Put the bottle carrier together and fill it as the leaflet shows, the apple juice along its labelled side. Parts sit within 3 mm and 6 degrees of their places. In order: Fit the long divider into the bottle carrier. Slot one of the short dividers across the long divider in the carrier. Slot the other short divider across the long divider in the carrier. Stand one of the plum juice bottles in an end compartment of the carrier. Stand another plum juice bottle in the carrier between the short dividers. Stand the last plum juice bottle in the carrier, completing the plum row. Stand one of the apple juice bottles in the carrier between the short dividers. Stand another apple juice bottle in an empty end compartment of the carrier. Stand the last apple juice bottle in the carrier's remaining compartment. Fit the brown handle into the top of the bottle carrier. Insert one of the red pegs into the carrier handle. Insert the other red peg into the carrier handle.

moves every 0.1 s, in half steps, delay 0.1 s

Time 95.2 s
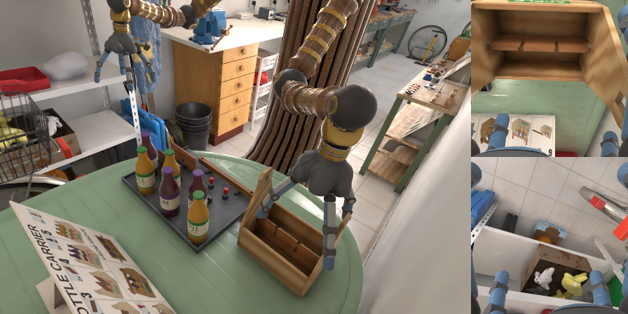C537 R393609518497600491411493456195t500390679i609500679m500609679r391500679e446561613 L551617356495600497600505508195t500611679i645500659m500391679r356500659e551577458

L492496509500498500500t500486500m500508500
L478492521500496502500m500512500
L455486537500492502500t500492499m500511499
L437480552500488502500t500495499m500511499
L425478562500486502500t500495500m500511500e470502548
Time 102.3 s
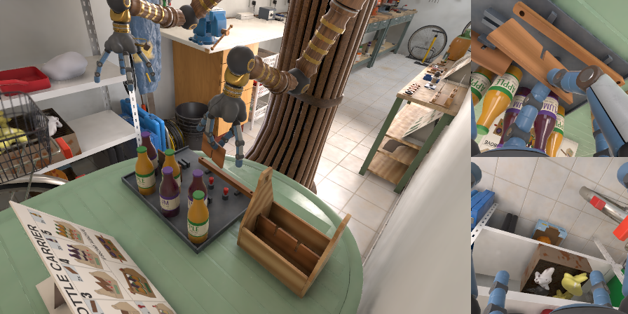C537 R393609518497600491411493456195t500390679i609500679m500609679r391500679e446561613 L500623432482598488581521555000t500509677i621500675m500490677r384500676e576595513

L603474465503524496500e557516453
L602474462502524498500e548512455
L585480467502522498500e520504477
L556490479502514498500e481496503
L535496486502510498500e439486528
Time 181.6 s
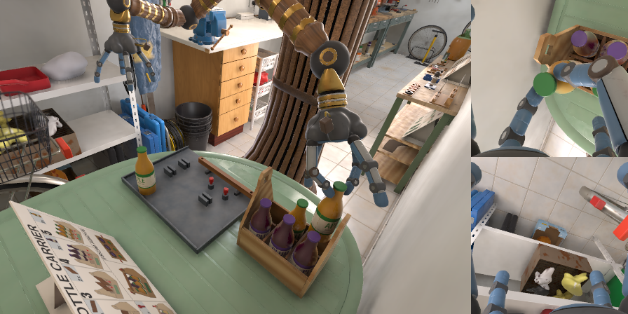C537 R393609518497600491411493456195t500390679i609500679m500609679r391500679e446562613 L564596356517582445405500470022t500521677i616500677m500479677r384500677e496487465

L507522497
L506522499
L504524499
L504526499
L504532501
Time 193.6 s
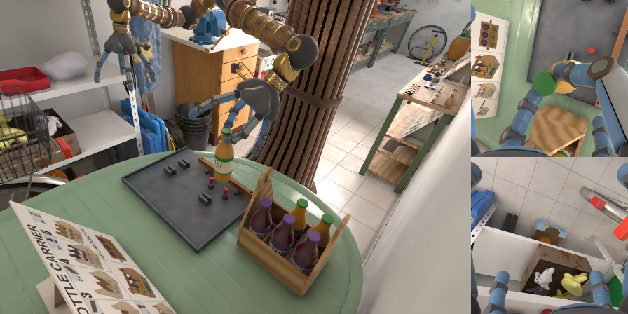C537 R393609518497600491411493456195t500390679i609500679m500609679r391500679e446561613 L507595406443582490483501599022t500521678i615500677m500479678r384500677e496523500

L610470484502516500500e498462376
L609468480502516500500e505444361
L606472471502518500500e519442351
L600476460502518500500m502530481e531438349
L586484447502518498500e542436359
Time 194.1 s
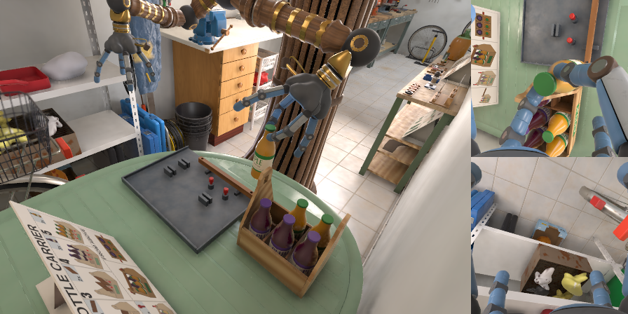C537 R393609518497600491411493456195t500390679i609500679m500609679r391500679e446562613 L535588400442581499499501600022t500521678i615500677m499479678r384500677e500510462

L567492438502518498500e549444376
L540502430502518500500e548446396
L510512427500518500500e542446420
L489514433500514498500e532448444
L477512445500510498500e522466465
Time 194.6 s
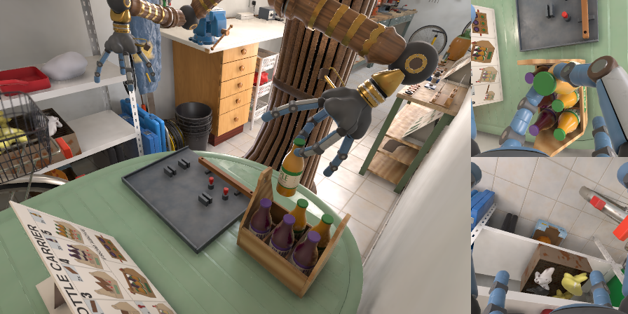C537 R393609518497600491411493456195t500390679i609500679m500609679r391500679e446562613 L546589382442581510516500599022t500521678i615500677m500479678r384500677e512495436

L478510464498508498500e508488487
L487504482
L495500493498502500500
L500496498
L502496500
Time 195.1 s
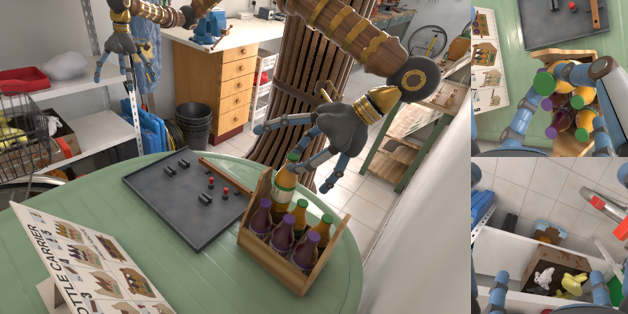C537 R393609518497600491411493456195t500390679i609500679m500609679r391500679e446562613 L541592375444582513522500598022t500521678i615500677m501479678r384500677e513494434

hold
hold
hold
hold
hold
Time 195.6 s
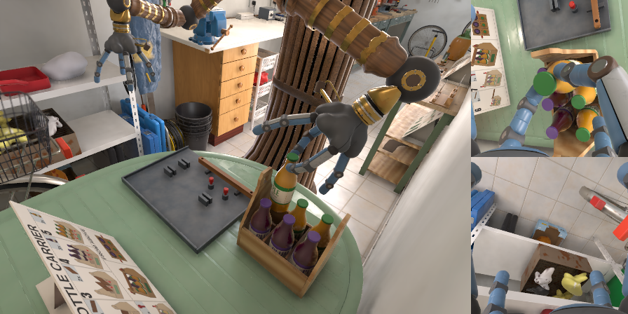C537 R393609518497600491411493456195t500390679i609500679m500609679r391500679e446562613 L541592375444582512521500598022t500521678i615500677m500479678r384500677e513494434

L502498502
hold
hold
hold
L504498503
L503504505
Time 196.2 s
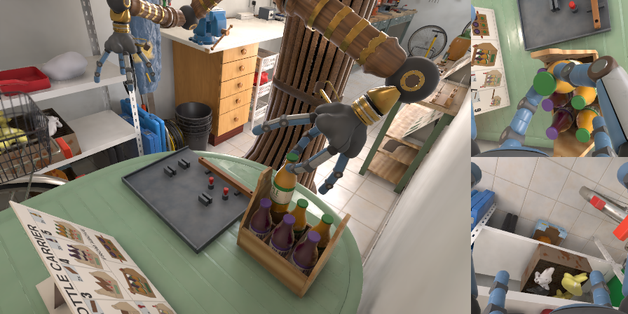C537 R393609518497600491411493456195t500390679i609500679m500609679r391500679e446562613 L541592375444582512521500598022t500521678i615500677m500479678r384500677e513495434

L503512507
L501516508
L501518508
L501518508
L503520509
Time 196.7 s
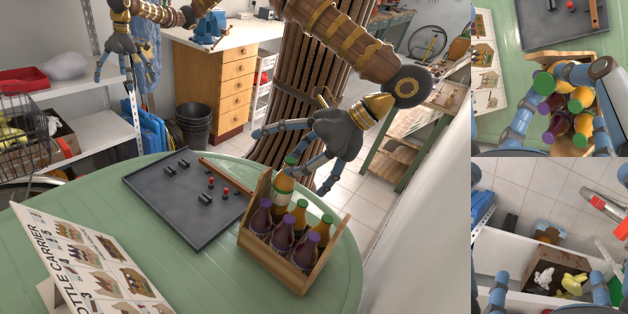C537 R393609518497600491411493456195t500390679i609500679m500609679r391500679e446562613 L541597376444582512521500598022t500521678i615500677m500479678r384500677e513498434

L503520509e502512500
L503522507e505510497
L501524504e502514500
L502532502e504522499
L504538503e507524497
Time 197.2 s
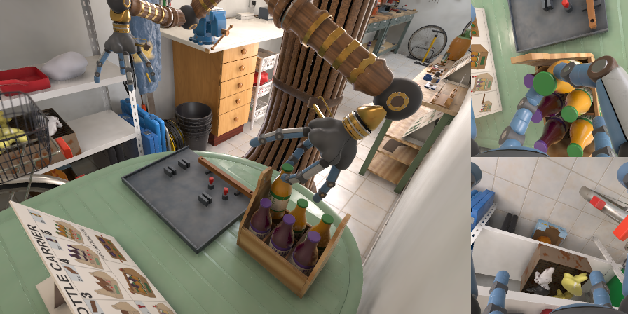C537 R393609518497600491411493456195t500390679i609500679m500609679r391500679e446562613 L541604378444582512522500598022t500521678i615500677m500479678r384500677e514502434

L504544503e509526495
L502546500
L504542501
L504536503
L504526503
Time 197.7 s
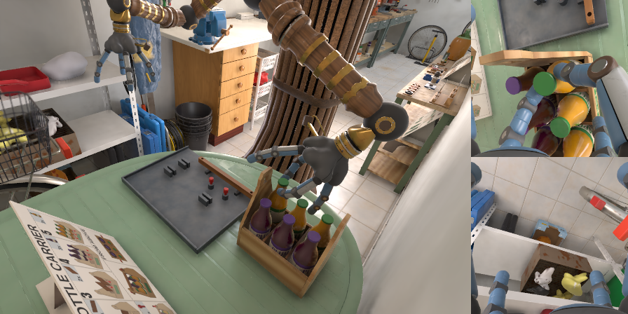C537 R393609518497600491411493456195t500390679i609500679m500609679r391500679e446562613 L541617378443582513522500598022t500521678i615500677m500479678r384500677e516510433

L502516500
L502508500
L502504502
L502502502
L500500500
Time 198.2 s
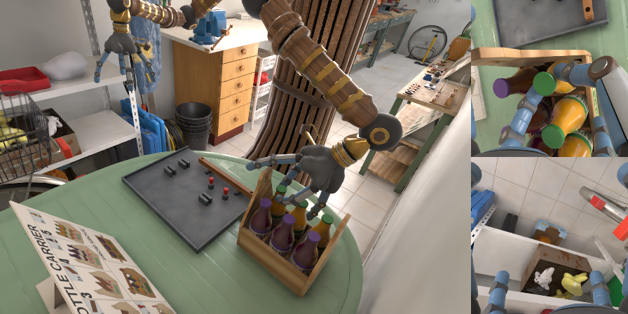C537 R393609518497600491411493456195t500390679i609500679m500609679r391500679e446562613 L541622378444582512521500598022t500521678i615500677m500479678r384500677e517513433

hold
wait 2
L502500502t500490495m500516492
Lt500501500m500501500
Lm500499500
Lt500501500m500499500
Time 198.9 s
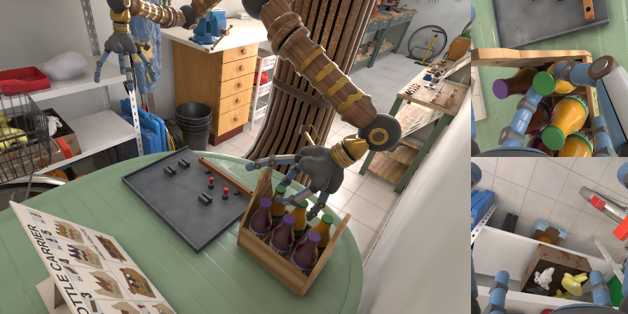C537 R393609518497600491411493456195t500390679i609500679m500609679r391500679e446562613 L541622378444582512521500598026t500522678i615500677m501477679r384500677e517513433

Lt500502499m500498499
Lm500498499
L502500500t500508500i513500494m499492499r488500493
Lt500506501i517500491m499493500r483500491
Lt500505501i517500490r477500485
Li514500490m500498501r483500488
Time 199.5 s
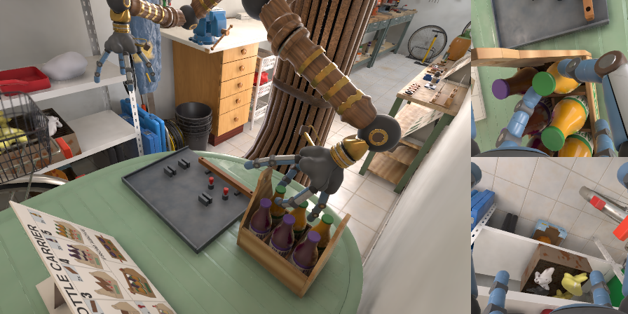C537 R393609518497600491411493456195t500390679i609500679m500609679r391500679e446562613 L540622378444582512521500598039t500529678i628500671m500470678r371500670e517513433

L502492500i514500490r488500490
L502482500i511500491r493500494e496484499
L504472503i507500494r496500497e494478499
L507464505r497500498
L516464515
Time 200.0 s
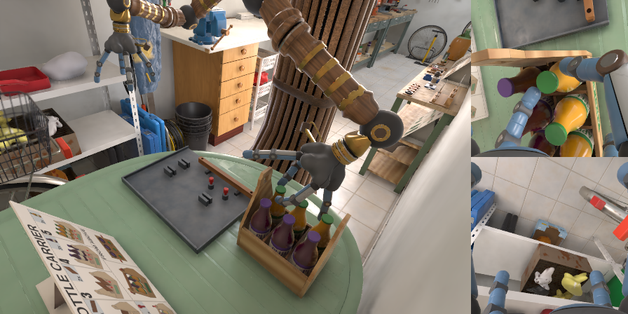C537 R393609518497600491411493456195t500390679i609500679m500609679r391500679e446562613 L541618378444582512521500598042t500531678i645500658m500469679r355500658e516509433

L528468529500500500500
L531476536
L524484528e498494502
L515490517
L507496507
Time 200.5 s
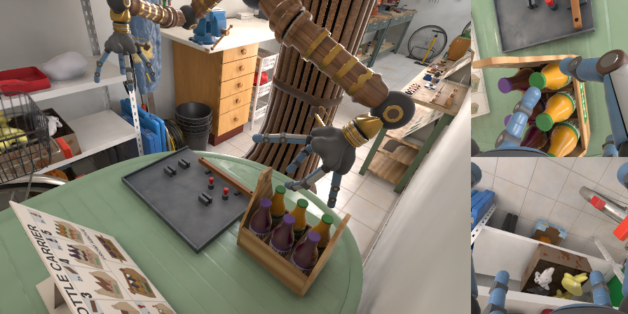C537 R393609518497600491411493456195t500390679i609500679m500609679r391500679e446561613 L547611385444582512521501598042t500531678i645500658m500469679r354500657e514507435

hold
hold
hold
Lt500504502i499500501m500496501r502500501
Lt500523507i491500508m500477506r510500508
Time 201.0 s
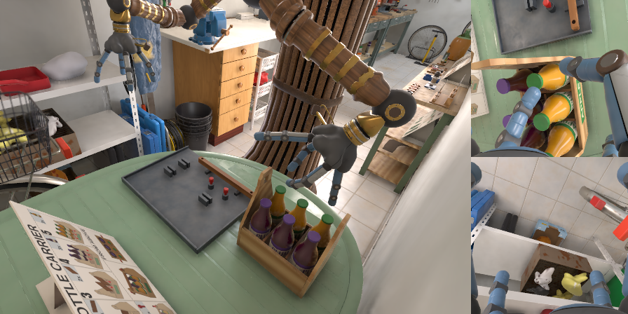C537 R393609518497600491411493456195t500390679i609500679m500609679r391500679e446562613 L547611385444582512521500598043t500531679i645500658m500469679r355500658e514507435

Lt500547507i478500515m500449506r522500515
Lt500561502i469500518m500434500r530500518
Lt500549496i473500514m500443494r527500514
Lt500533493
Lt500518495
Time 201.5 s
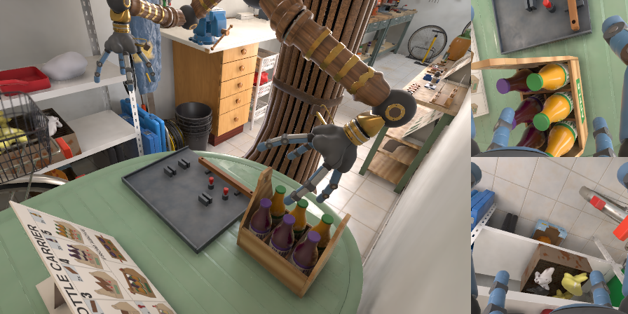C537 R393609518497600491411493456195t500390679i609500679m500609679r391500679e446562613 L547611385444582512521500598188t500602682i612500678m500394681r388500678e514507435

Lt500509497
Li499500500
hold
L503498509498498498500t500492500i494500500m500505500r506500500
L501496520497498493500t500486500i489500500m500511500r511500500
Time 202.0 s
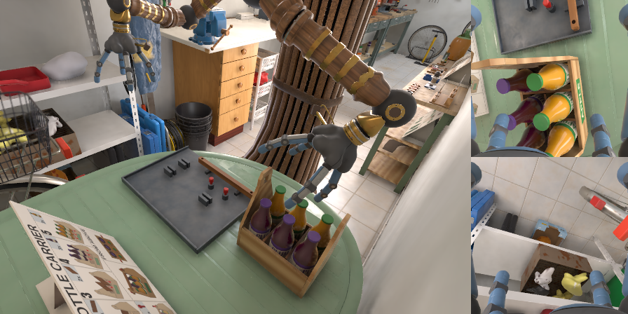C537 R393609518497600491411493456195t500390679i609500679m500609679r391500679e446562613 L547611386444582511521500598195t500609679i608500679m500391679r392500679e514507435

L497492544496496487500i489500500m500511500r512500500
L494490572491492480500t500492499i489500499m500510499r511500499e441482587
L487494587488488476500t500495500i489500500m500510500r511500500e430470614
L477500591488488472500t500495500i489500500m500511500r512500500e432456631
L465510587490490472500t500494500i488500500m500512500r512500500e440460642
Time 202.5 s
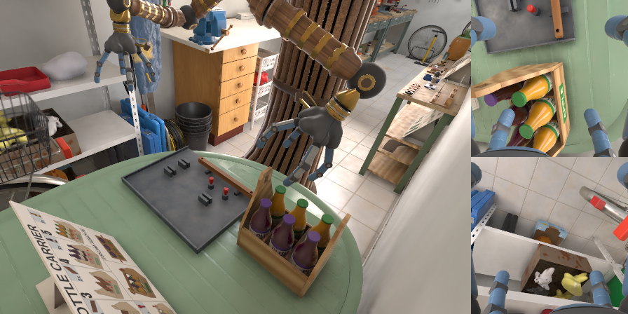C537 R393609518497600491411493456195t500390679i609500679m500609679r391500679e446561613 L545610404460592500513506599164t500593679i589500679m500410679r411500679e499500460

L453522577492490474500t500493500i489500500m500511500r512500500e450472652
L442532565494490477500t500492500i488500500m500511500r512500500e465482648
L435534552495492479500t500492500i488500500m500512500r512500500e478482632
L434536546495494481500t500491500i488500500m500512500r512500500e487478613
L435536540495494483500t500491500i488500500m500512500r512500500
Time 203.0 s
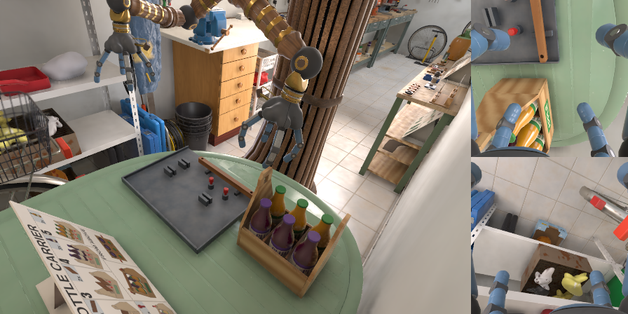C537 R393609518497600491411493456195t500390679i609500679m500609679r391500679e446562613 L529619422481598491506510599134t500581679i571500679m500427679r429500679e491494498

L435534536494494485500t500491500i488500500m500512500r512500500
L437532536496496485500t500491500i488500500m500512500r512500500
L439530535496496485500t500489500i488500500m500512500r512500500e506504572
L442530531496496487500t500488500i488500500m500512500r512500500e511528581
L444530529496496489500t500488500i488500500m500513500r512500500e514536573
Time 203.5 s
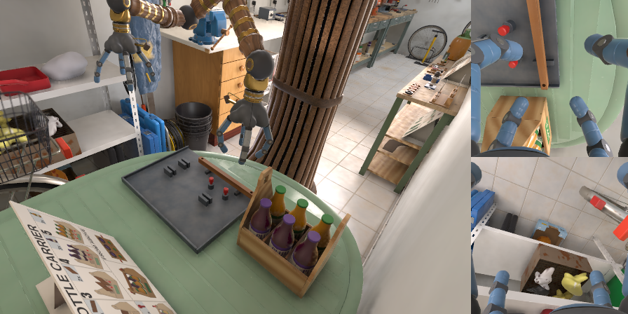C537 R393609518497600491411493456195t500390679i609500679m500609679r391500679e446562613 L512628431495599487503514599100t500565679i554500679m500445679r447500679e492495520

L448528530496494489500t500488500i488500500m500513500r512500500e516538561
L451526528498494489500t500488500i487500500m500513500r512500500e512526547
L451526524498496489500t500487500i487500500m500513500r512500500e512528536
L454524523498496489500t500487500i487500500m500513500r513500500e516540537
L457526525498496489500t500487500i492500500m500512500r511500500e513534529
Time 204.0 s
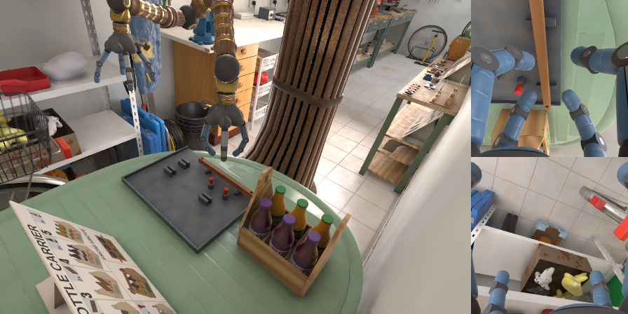C537 R393609518497600491411493456195t500390679i609500679m500609679r391500679e446561613 L498636439507598484500516599061t500545679i535500679m500464679r465500679e496504533

L457524525497496491500t500487500i494500500m500507500r506500500e508522513
L458522521497498491500t500487499i496500499m500504499r503500499e507520509
L460520522497498491500t500497499i493500498m500506498r506500498e507524507
L462520522497496491500t500499500i498500500m500501500r501500500
L464520520499496494500t500499500i499500500m500501500r501500500
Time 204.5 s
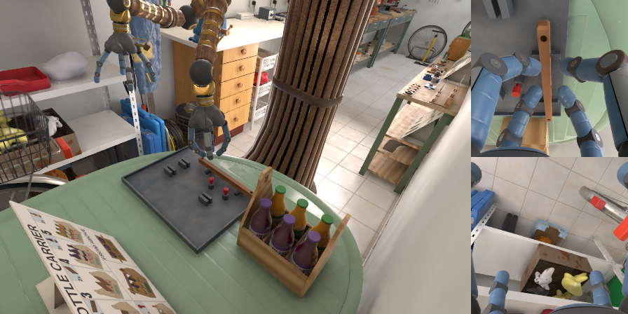C537 R393609518497600491411493456195t500390679i609500679m500609679r391500679e446562613 L486643446517597482498519598038t500532678i526500678m500474678r474500678e499510537

L471516515499498494500t500495499i496500498m500505498r504500498
L482510509t500497500i501500500m500499500r499500500
L493504505t500499499i498500499m500502499r502500499
Lt500500501i503500501m500496501r497500501
Li502500501
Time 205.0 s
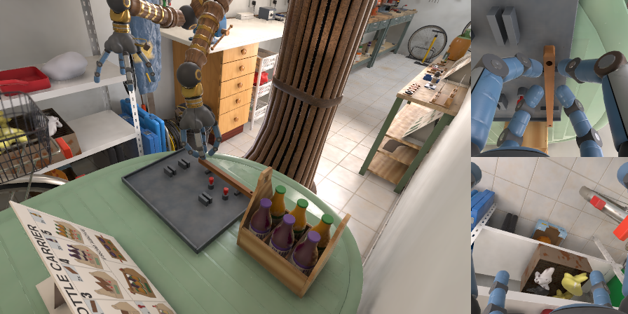C537 R393609518497600491411493456195t500390679i609500679m500609679r391500679e446562613 L481645448520596481498520598035t500528678i526500678m500474678r474500678e500514538

L502498500500498500500
hold
Lr499500501
L502504498
L502514498
L502524500
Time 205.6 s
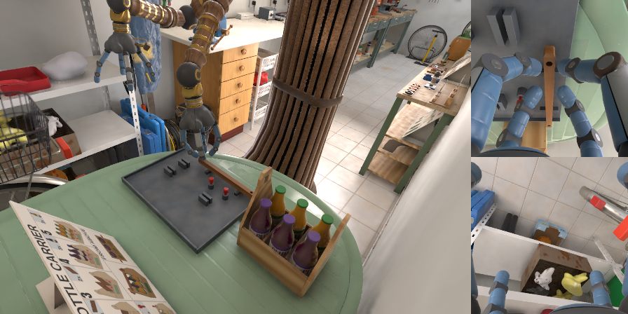C537 R393609518497600491411493456195t500390679i609500679m500609679r391500679e446562613 L481646448521596481497520598036t500528679i527500679m500472679r472500679e500515537

L502528500e501520484
L504528499
L502526498
L502518500
hold
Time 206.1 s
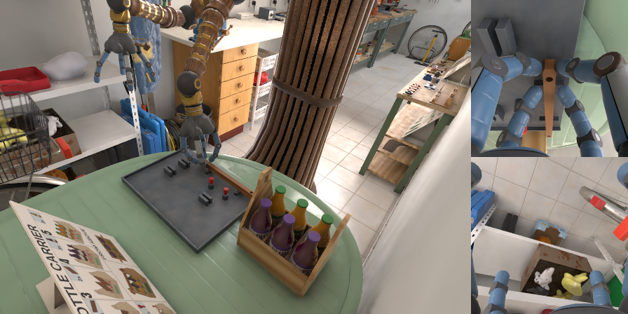C537 R393609518497600491411493456195t500390679i609500679m500609679r391500679e446562613 L481654448521596481497520598036t500528679i527500679m500472679r472500679e501520535

L502500500
hold
L502500498502500500500
hold
hold
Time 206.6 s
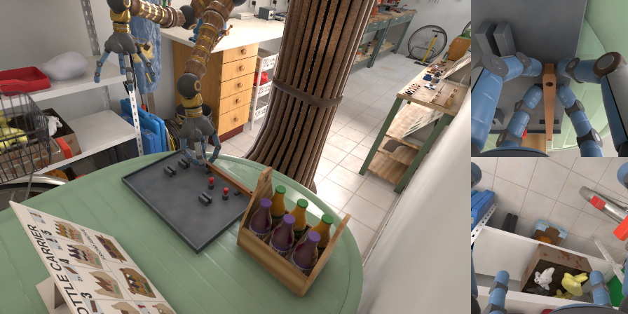C537 R393609518497600491411493456195t500390679i609500679m500609679r391500679e446562613 L481654448521596482497519598036t500528679i527500679m500472679r472500679e501520534

Lt500495500i496500500m500504500r505500500
Lm500505500r506500500
Lt500494500i495500500m500505500r506500500
L504498501t500494500i495500500m500505500r506500500
Lt500499499i499500499m500501499r502500499
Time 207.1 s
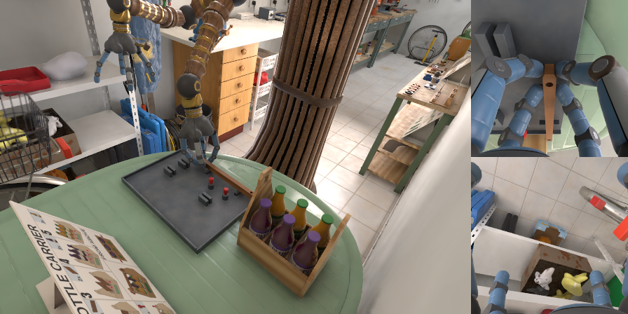C537 R393609518497600491411493456195t500390679i609500679m500609679r391500679e446562613 L481654448521596482497519598027t500522680i524500679m500476679r477500680e501520534

Lt500496498i494500497m499506497r506499497
Lt500493496i489501494m499511494r510499494
Lt500491495i486501493m499514493r513499493
L502494498i488502494
L502484498i490504495m496510495r510496495
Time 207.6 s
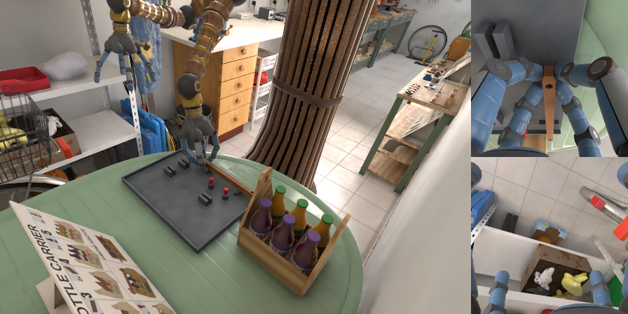C537 R393609518497600491411493456195t500390679i609500679m500609679r391500679e446562613 L481654448521596482497519598019t500520678i520496677m503481677r482503677e501520534

L502472498i490506495m495508496
L499462492i491507495m494508496r508494496
L497448481498500500500e489474492
L495434469i491509495r509493495e486462488
L493422458498500498500e483460479
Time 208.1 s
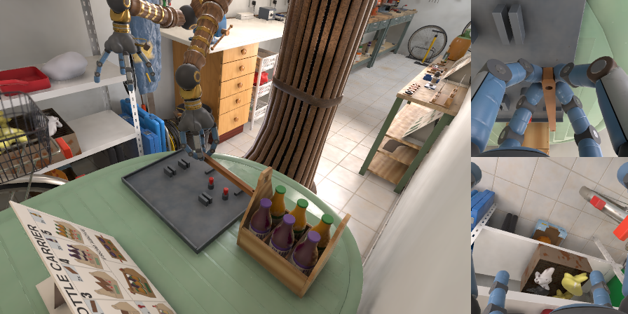C537 R393609518497600491411493456195t500390679i609500679m500609679r391500679e446561613 L480642444520596481497520598019t500519677i520496677m503481677r482503677e499512535

L492416452i491510495m493508495r509491495
L492414450498500498500
L492414450498500498500e488466476
L494416452499500496500e488464474
L493422454e490470474
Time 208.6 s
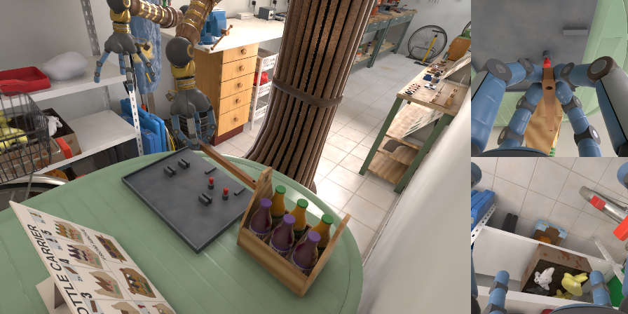C537 R393609518497600491411493456195t500390679i609500679m500609679r391500679e446561613 L477619431522596481498520598019t500519677i520497677m503481677r482503677e495500529

L494438463496500497500t501494497i491510495m492508496r509490495e493478481
L496458475
L500474486
Lt501494497m491509495
hold
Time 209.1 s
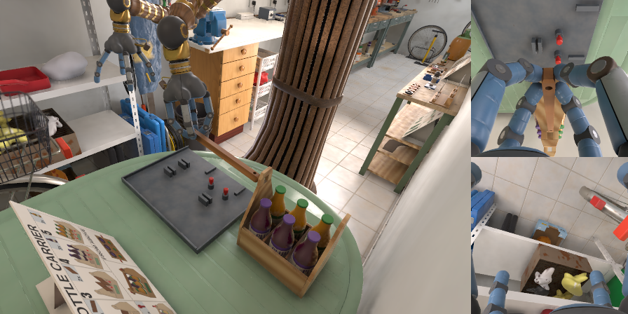C537 R393609518497600491411493456195t500390679i609500679m500609679r391500679e446561613 L476608424523595479498522598019t500519677i520497677m503480677r482502677e494495527

hold
hold
L502498498
hold
L502498498
hold
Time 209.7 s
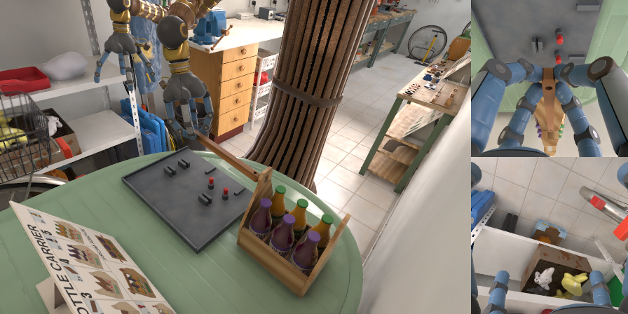C537 R393609518497600491411493456195t500390679i609500679m500609679r391500679e446561613 L476608424523595479498522598019t500519677i520497677m503480677r482502677e494495526

L504498499
hold
hold
L504500499499500496500
L506502499495502491500t501494497m490509495
L511502496495502491500t501494497
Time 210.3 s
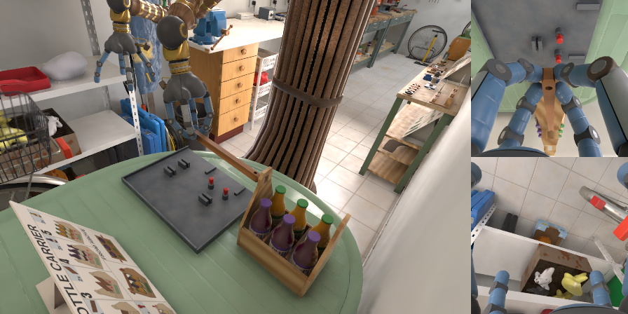C537 R393609518497600491411493456195t500390679i609500679m500609679r391500679e446561613 L476609424525594478499523597019t500519677i520497677m503480677r482502677e494497527

L515500492495502491500t501494497
L520500487t501494497
L523500484t501494497
L531498475t501494497e495498479
L540498466t502494497e494494475
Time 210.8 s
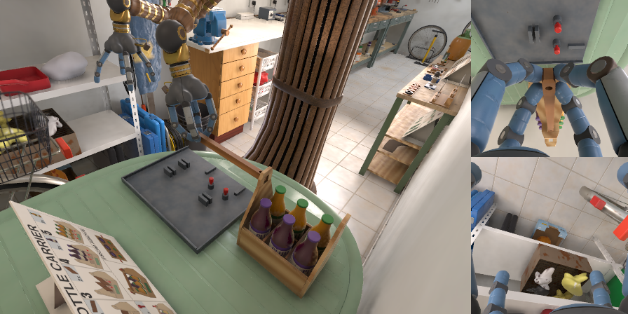C537 R393609518497600491411493456195t500390679i609500679m500609679r391500679e446561613 L481609420529592476501525597019t500519677i520497677m503480677r482502677e494499525

L554498454t502494497e493498466
L563500448t502494497e493500458
L566498442t502494497
L566498442t502494497
L568498442t502494497e495502446
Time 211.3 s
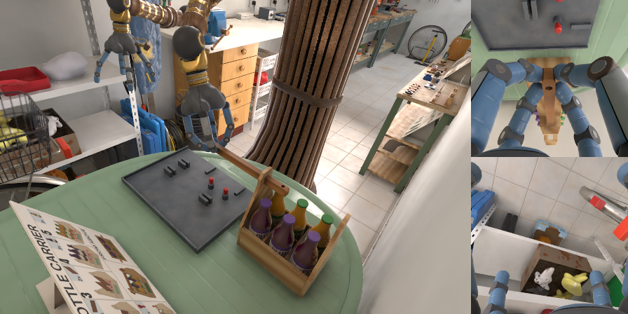C537 R393609518497600491411493456195t500390679i609500679m500609679r391500679e446562613 L496609406529593476501525597019t500519677i520497677m503480677r482502677e492498515

L568498444t502494497
L566498446t502494497
L561498447t502494497e499504445
L547498459t502494497e499500455
L530498477t502494497e501504472
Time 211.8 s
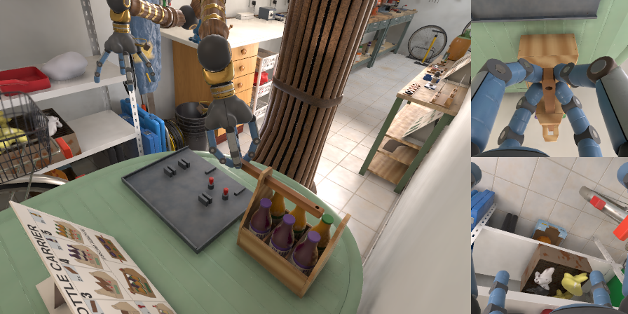C537 R393609518497600491411493456195t500390679i609500679m500609679r391500679e446562613 L513609391529593476501525597019t500519677i520497677m503480677r482502677e491497500

L516498490t502494497e502512490
Lt502494497
Lt502494497
Lt502494497
Lt502494497
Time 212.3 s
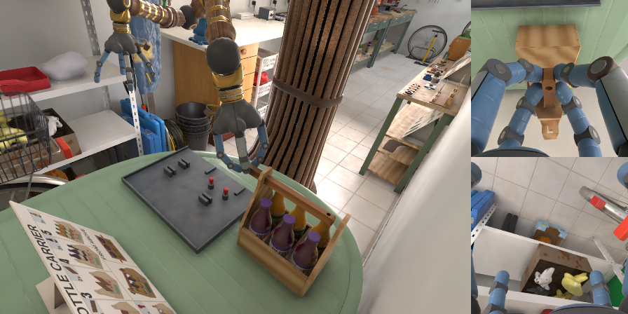C537 R393609518497600491411493456195t500390679i609500679m500609679r391500679e446562613 L515609389529592476501525597019t500519677i520497677m503480677r482502677e491498499

Lt502494497
Lt502494497
Lt502494497
Lt502494497
Lt502494497
Lt502494497
Lt502494497
L507500497t502494497
L511500494500502500500t502494497
L514500490t502494497
L516498488t502494497
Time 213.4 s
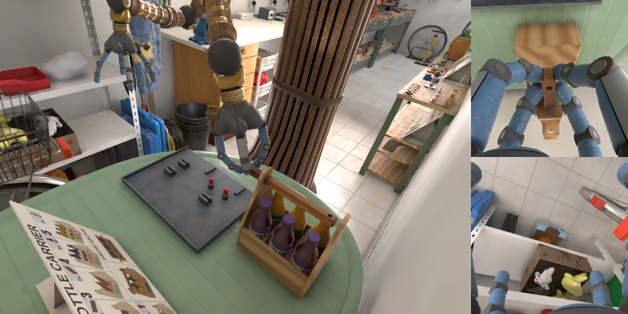C537 R393609518497600491411493456195t500390679i609500679m500609679r391500679e446562613 L516609388529592476502525597019t500519677i520497677m503480677r482502677e491498498

L516498487t502494497
L514498488t502494497
L511500494t502494497
Lt502494497
Lt502494497
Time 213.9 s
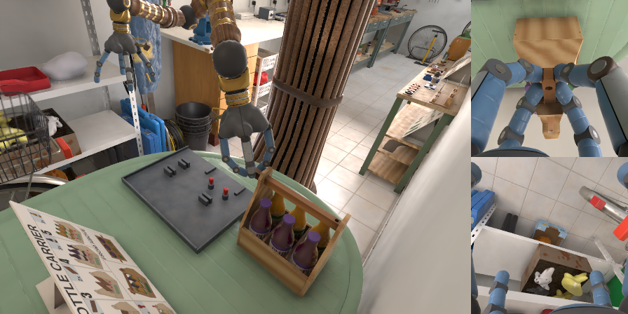C537 R393609518497600491411493456195t500390679i609500679m500609679r391500679e446562613 L519609385529592476502525597019t500519677i520497677m503480677r482502677e491498496

Lt502494497
Lt502494497
Lt501497499i495504498m496505498r505496498
Lt500501500i499500500m500501500r501500500
Li501500500m500499500r499500500
Lt500502500i502501500m499498500r498499500
Lt500502500i502501500m499497500r497499500
Lt500503500i503501500m499497500r497499500
Lt500503500i503501500m499497500r496499500
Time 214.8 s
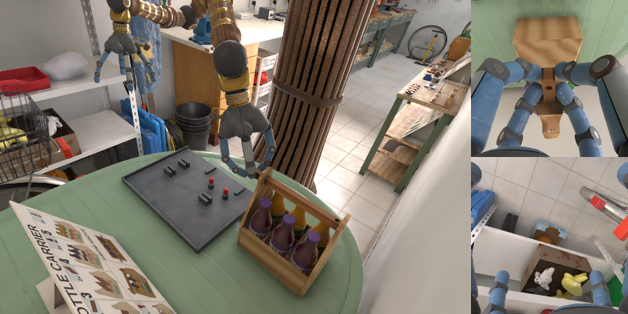C537 R393609518497600491411493456195t500390679i609500679m500609679r391500679e446562613 L519609385529592475502525597026t500523678i523496677m503477677r479503678e491498496

Lr498500500
Li502501500m499499500r497499500
Lt500502501i502502501m499498501r497499501
L497498504i502503501m498498501r497498501
L488498512t500502501i502502501m498497501r497499501
L476500524r498499500e499498518
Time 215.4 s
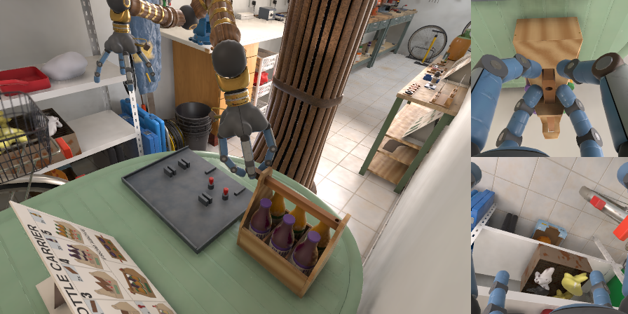C537 R393609518497600491411493456195t500390679i609500679m500609679r391500679e446562613 L518609387529592476502525597033t500526679i526499678m501474678r474501679e491498498

L464500535t500501500i501501501
L463500538i501501501
L474500536
L495500528
L517500519
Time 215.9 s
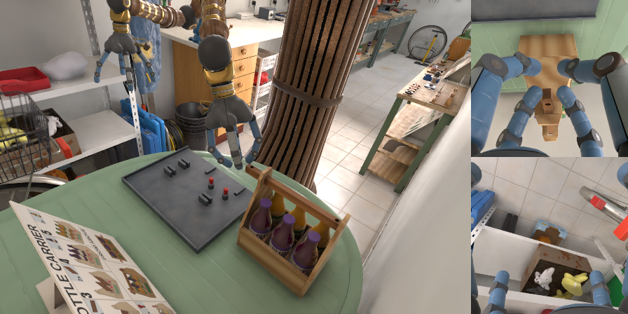C537 R393609518497600491411493456195t500390679i609500679m500609679r391500679e446562613 L510609396529592475502525597035t500527679i528500679m500472678r473500678e491498507

L527500507e499492496
L526500492
L523498484
L523498484
L523500484
